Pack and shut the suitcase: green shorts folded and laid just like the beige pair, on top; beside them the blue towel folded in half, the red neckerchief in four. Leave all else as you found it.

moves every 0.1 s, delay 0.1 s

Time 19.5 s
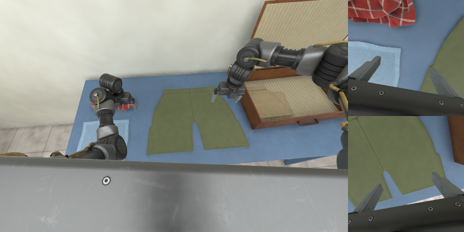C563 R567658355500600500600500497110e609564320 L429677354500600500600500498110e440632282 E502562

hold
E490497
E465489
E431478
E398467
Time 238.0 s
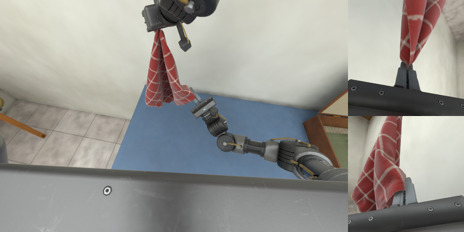C560 R517624358439463570578460547002e606621281 L485564372465563570411500455002e465484304 E503560

R513494499499500487500 L493509502498502500500
R513493499498500487500 L494510502498501499500
R514493500498500487500 L494510502498501499500
R513493500498500487500 L494510502
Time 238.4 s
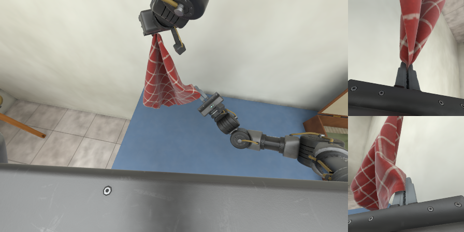C560 R524622358433478571569445548002e620610282 L482569373467565569409500458002e461485307 E503560

R513492500498500487500 L493511502499502500500
R513491500499501487500 L494511502499502499500
R512491499499501488500 L494511502498502499500
R511491499498500488500 L495512501
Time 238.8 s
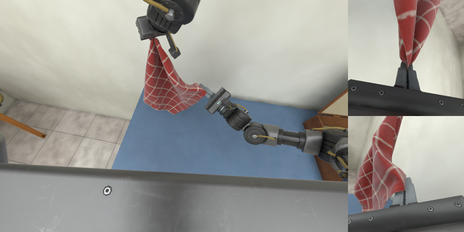C560 R529618358431492572558435549002e629601283 L479573374470566568408500460002e458487310 E503560

R512491500498500487500 L495513501499501500500
R512490501498500487500e517472504 L496512501499501499500
R512490501498500487500e516472503 L496512502498502499500
R511490500498500487500e514473502 L496513501
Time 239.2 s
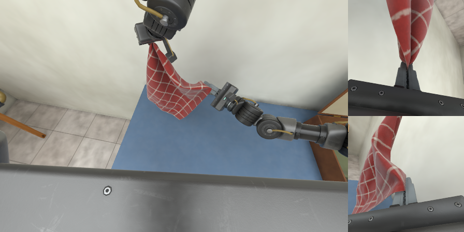C560 R533615358431505572547428550002e634592283 L478577374471568568408500461002e456489312 E503560

R510490500498500487500e512475501 L496513501499502499500
R509490500498500487500e510475503 L497513501499501499500
R509490501498500487500 L498513501498501500500
R509490501498500487500 L499513501498502500500
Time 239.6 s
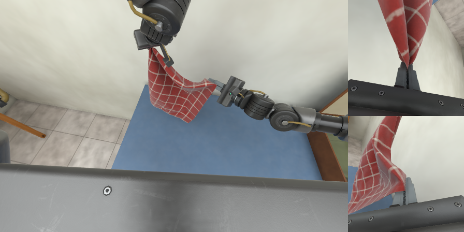C560 R538611358433519572534421552002e640582284 L476583375473569567407500463002e454492315 E503560

R508490501498500487500 L499512501
R507490501498500487500 L498513500499502499500
R507491501498500487500 L499513500498501499500
R507491501498500488500 L499512500498501499500e493511509
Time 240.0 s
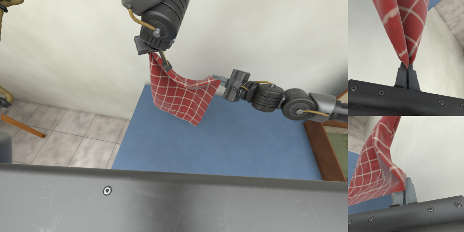C560 R541607359439534572517418554002e643570287 L476589375475571566406500465002e453496318 E503560

R507491501498501488500 L500512500498501499500e492513510
R506491501498501487500 L500512501499502500500e493512509
R505492501498500487500 L501511501499502500500e497509506
R505492502498500487500 L501511500499502499500
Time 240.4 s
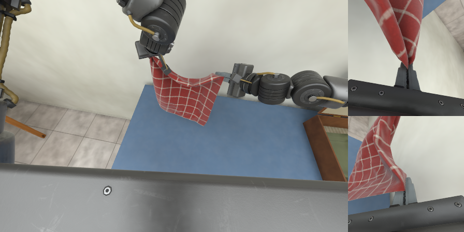C560 R544603359446545571505417555002e643563289 L476594375477572565406499467002e450500321 E503560

R505492501498500487500 L501510500
R504493501498500488500 L501510500499501499500
R504494501499500490500 L501508500498501500500
R503496501499501492500 L501506500
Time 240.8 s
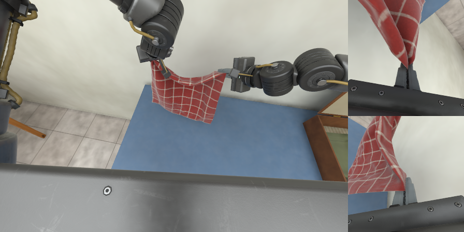C560 R546601360454555570491418557002e640553295 L477598375479574564405500469002e450503322 E503560

R503497501499501494500 L502504500499501500500
R501498500
hold
L500500499
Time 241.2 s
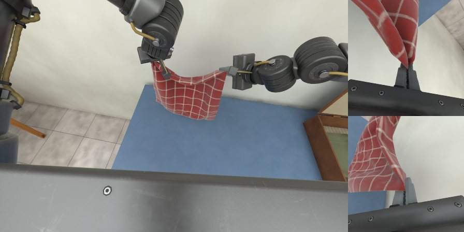C560 R547599360459558570486420558002e638547298 L477599376479575563405499470002e450504323 E503560

hold
hold
hold
hold
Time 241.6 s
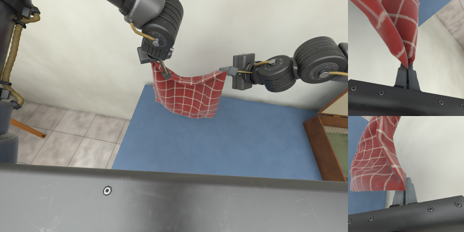C560 R547599360459558570486420558002e637547298 L477599375479575563405499470002e450504323 E503560

hold
hold
hold
hold
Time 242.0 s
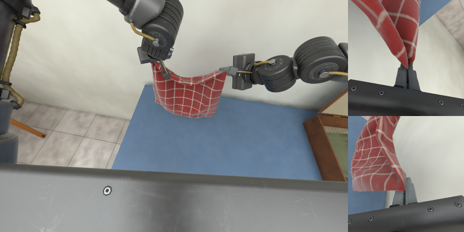C560 R547599360459558570486420558002e637547298 L477599375479575563405499470002e450504323 E503560

hold
hold
hold
hold
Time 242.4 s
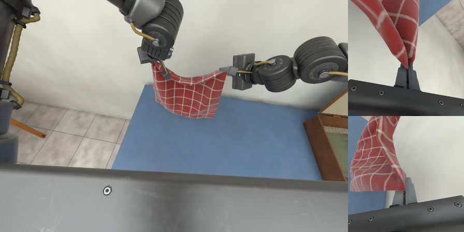C560 R547599360459558570486420558002e637547298 L477599375479575563405499470002e450504323 E503560

hold
hold
hold
hold
hold
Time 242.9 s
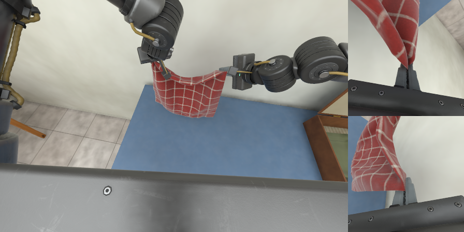C560 R547599360459558570486420558002e637547298 L477599375479575563405499470002e450504323 E503560

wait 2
R501500500 L499500500
R502500500 L498500500
R503499499500500499500 L496500501
R503499499 L496500501501500499500
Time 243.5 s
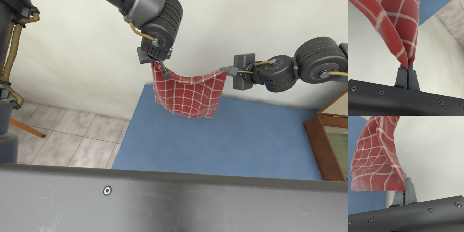C560 R548599360459558570485420558002e638547297 L476599376479575563405499470002e449504323 E503560

R503499499 L496500500
R502500499 L497500500
hold
hold
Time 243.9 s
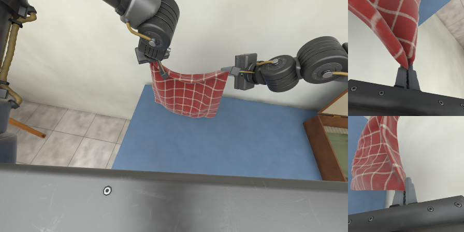C560 R549599360459558570485420558002e639547297 L475599376480574564405501470002e448504323 E503560

hold
hold
R500503500e500500500 L500503500e502503499
R500510500e500507500 L500510500e502510499
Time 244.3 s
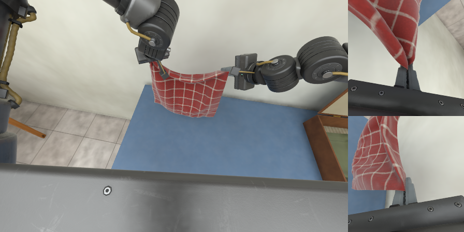C560 R549599360459558570485420558002e639547297 L475599376480574564405501470002e448504323 E503560

R500519499e500517500 L499519499e501518500
R500526500e501525499 L499526500e501524501
R500528500e501527499 L500527500e501526502
R500524500e501524499 L500524501e501524501
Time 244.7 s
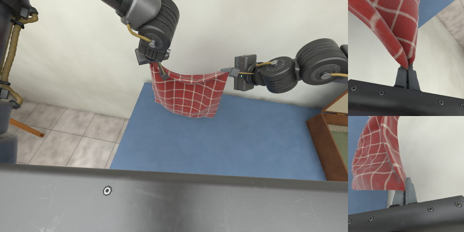C560 R549601360459558570485420558002e639548296 L475601376480574564405500470002e448505324 E503560

R500521500e500521499 L500521500e501522500
R500520499e500520500 L500520499e500521499
R500521499e500522500 L500521499e500522500
R499521500e500522500 L500521500e500522500
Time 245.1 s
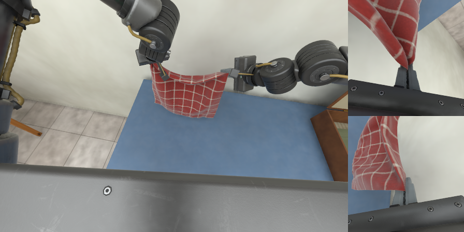C560 R549601360459558570485420558002e639547296 L475601376480574564405501470002e449504324 E503560

R500520501e500520500 L499520500e500521500
R500514501e500515500 L500514500e499516498
R500506500 L500506500e498509498
Le500503499
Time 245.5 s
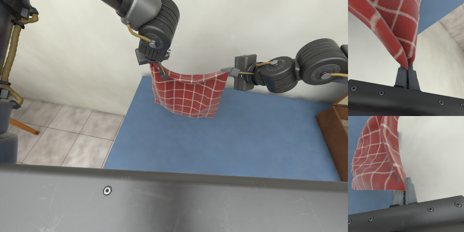C560 R549599360459558570485420558002e639547296 L475600376480574564405500470002e448504323 E503560

hold
hold
hold
R500501500
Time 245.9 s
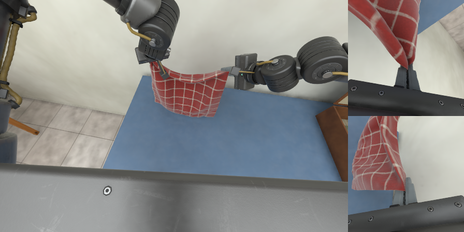C560 R549599360459558570485420558002e639547297 L475600376480574564405501470002e448504323 E503560

hold
hold
hold
hold
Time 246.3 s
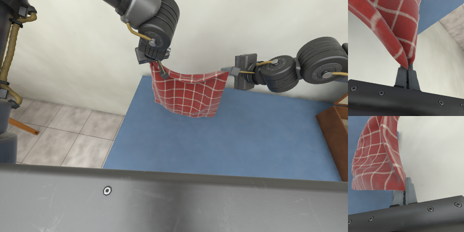C560 R549599360459558570485420558002e639547297 L475600376480574564405501470002e448504323 E503560

hold
R502500505 L500500505
R503500510 L501500510e496509505
R505500516 L503500517e493515508
R505501520500499500500 L503500521
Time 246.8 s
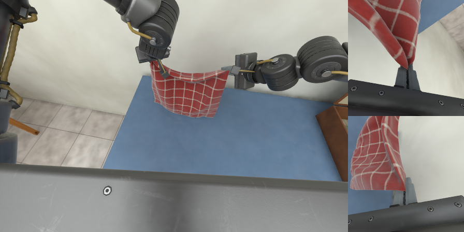C560 R549599362459558570485420558002e639547297 L476600378480574564405500470002e447505324 E503560

R506500521 L503501522500500500500
R506500519 L503500520
R504499513 L503500513500500501500
R502501506 L501500507499500500500
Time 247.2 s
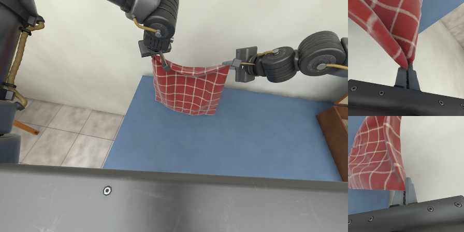C560 R552600371459558570484420558002e638548297 L477600387480574564405500469002e447510326 E503560

R500503499 L500503499
R499506493 L498506492498500499500
R497510486 L496510486497500499500
R496514482 L495513482497500499500
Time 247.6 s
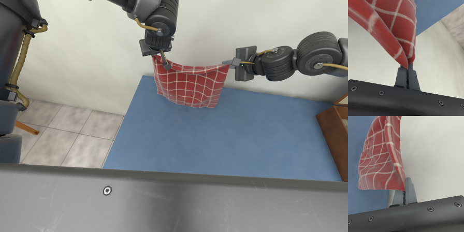C560 R552601370459558570485420558002e639550297 L477601386480576562405500469002e446511327 E503560

R495516479 L495515479497500500500
R495516478e503508496 L496516479497500500500
R495516479 L496516480497500499500
R496515481 L495515481497500499500
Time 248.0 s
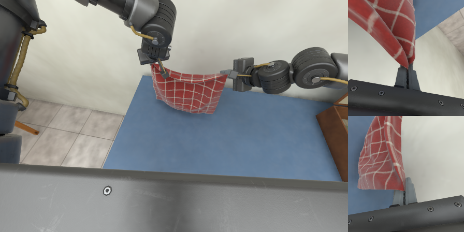C560 R550607362459558570485420558002e639553295 L475607379480578559405499469002e444512328 E503560

R496514482 L495514482497500499500
R496513483 L496513482497500499500
R496513483 L496513483497500499500
R496513483 L496513483496500499500e498503501
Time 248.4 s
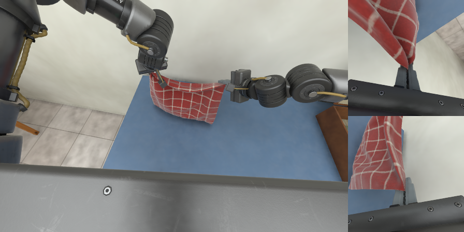C560 R548614354459558570485420558002e641559293 L474613370482581556405500469002e442515329 E503560

R496513483 L496513483496500499500
R496512484 L496512484496500499500
R496513483 L496513483497500499500
R496513483 L496513483497500499500
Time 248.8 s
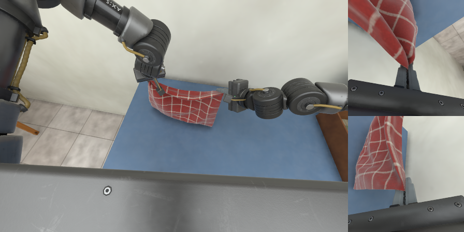C560 R547619348459558570485420558002e641565291 L472618364483584552405500469002e441517330 E503560

R496513483 L496514483497500499500
R497513484 L496513484496500499500
R496513484 L496513484497500499500
R496513484 L496513484497500499500
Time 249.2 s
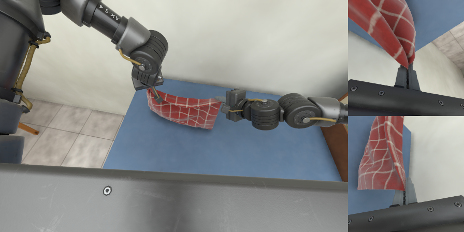C560 R545624341459558570484420558002e642573287 L470624357484586548405500469002e440520331 E503560

R496514484 L496514484497500500500
R496514484 L497514484497500499500
R496513484 L497514484497500499500
R496513484 L496514484497500499500
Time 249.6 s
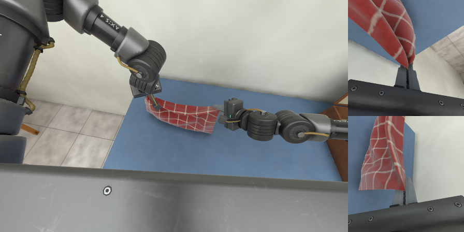C560 R544630334459559570484420558002e641584281 L469630351486588544405500469002e439524332 E503560

R496514484e497526482 L496513484497500499500
R496514484 L496513483497500499500
R496513484 L496513483497500499500
R496513483 L496513484
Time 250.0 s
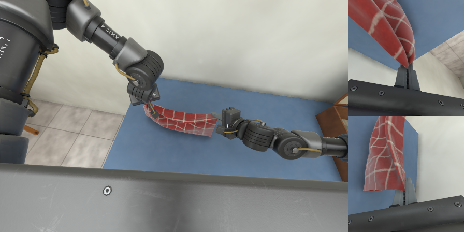C560 R543635328459559570484420558002e640592275 L468634345487590541405500469002e439528333 E503560

R496512483 L496513484498500500500e494519504
R496513483 L496513483497500500500
R497513484 L496513483
R496513484 L496513483498500499500
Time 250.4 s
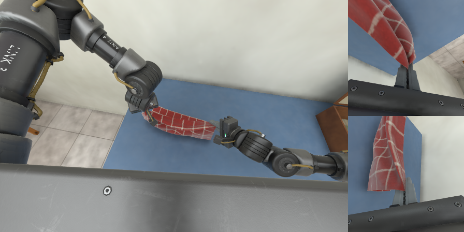C560 R541640321459559570484420558002e637603266 L466640338487592538405499469002e437534334 E503560

R497513483 L496513483498500499500
R497512483 L496513483498500499500
R496513483 L495513483498500500500
R495512483 L496512483498500500500
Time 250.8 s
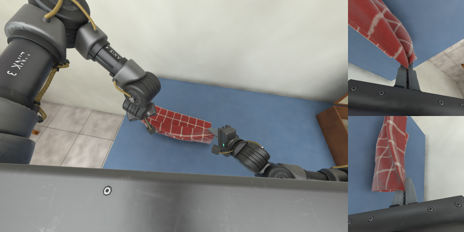C560 R540645315459558570484420558002e634611256 L465645331488593535405500469002e438540335 E503560

R496511483 L496511482498500499500
R496510482 L496510482498500499500
R496509482 L495509482
R495509481 L496508482
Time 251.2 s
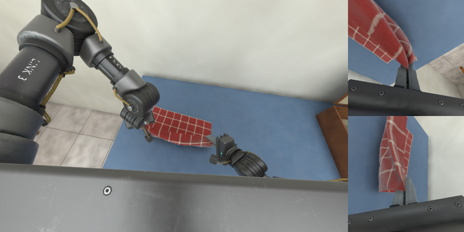C560 R538650307459558570484420558002e631617246 L463650324489594533405500469002e439545335 E503560

R495508481 L496508481e517510500
R496508481e493508483 L496508480e522507498
R496507480 L496507480e524508497
R496507480 L495506481e521510498
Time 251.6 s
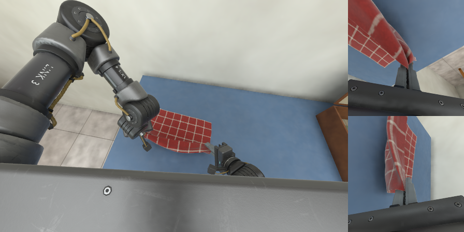C560 R537653300459558570485420558002e628621238 L462653316489594533405500469002e445549335 E503560

R495506481 L495506482e519513496
R495504484 L496505484e518512496
R497503488 L497503487e517508497
R498502491 L498502491
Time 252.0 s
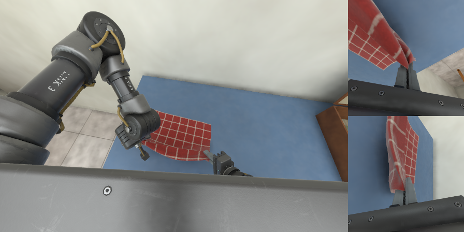C560 R535656292459558570485420558002e625623229 L460656308489594532405500469002e455555333 E503560

L499500496
L500500499
hold
hold
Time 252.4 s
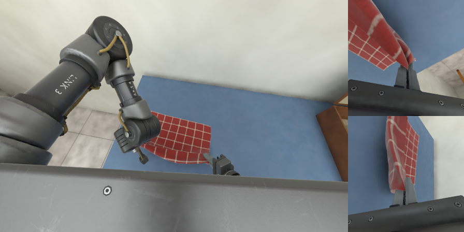C560 R534656290459558570485420558002e624623228 L459656306489594532405500469002e457555333 E503560

R500501500
hold
hold
hold
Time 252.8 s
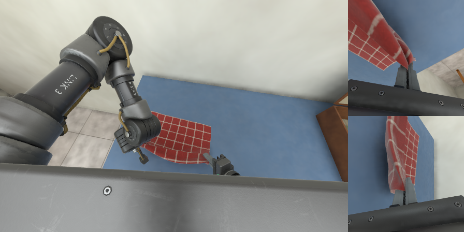C560 R535656290459558570485420558002e624623228 L459656306489594532405500469002e457555332 E503560

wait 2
R501498502 L501498502
R502497504 L502496504
R503496507 L504494508
R504496509 L505493510501501500500
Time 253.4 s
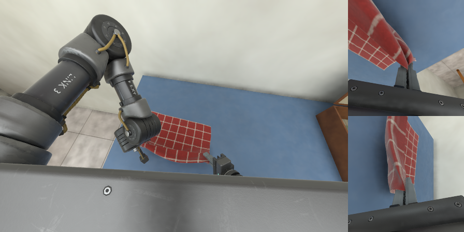C560 R535656291459558570485420558002e624623229 L460655307489594532405500469002e456554333 E503560

R505495511 L505493513
R505495513 L506493515502500500500
R505496514 L506493516
R506497515 L507495516502500500500
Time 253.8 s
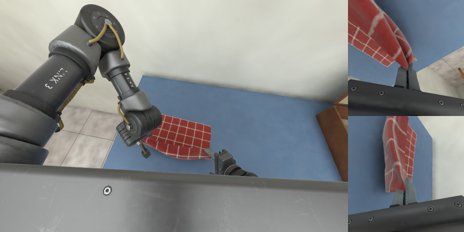C560 R537654295459558570485420558002e627621233 L462653312489593534405500470002e453550333 E503560

R506499515 L507497517502500500500
R506500516 L506499517502501501500
R506502517 L506500518503501501500
R505503517499500500500 L506501518503500501500
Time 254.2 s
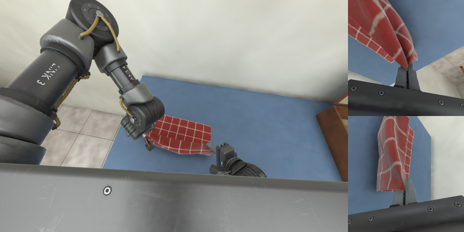C560 R539653301459558570485420558002e630618240 L464651319488592536405500470002e450547334 E503560

R506504517 L507502518504500501500
R506505517 L506502518504500501500
R505505516 L506503517503500501500
R505505516 L506503517503500501500
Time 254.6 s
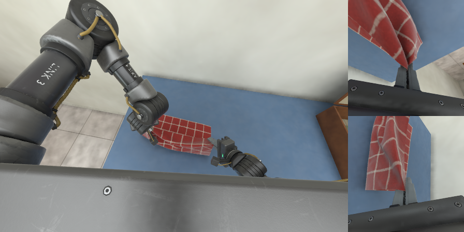C560 R541655309459559570485420558002e634613249 L467652328487590541405500470002e450547334 E503560

R505506516 L505505516504500500500
R505507516 L505506516504500500500e505503500
R505508516 L505508516504500501500
R505509515 L506509516504500501500
